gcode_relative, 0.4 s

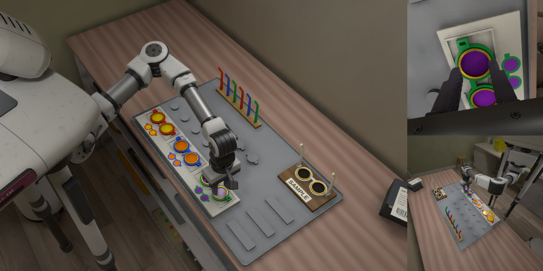R 475 -357 58, 0 0 -100, -94 33 0, 36. Base. Camera -111 -735 1134, 52 39 -76, 59 -80 -1

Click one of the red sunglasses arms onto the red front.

G91 G1 X31.1 Y13.7 Z60.4 A0.0 B0.0 C-7.9 S18.8
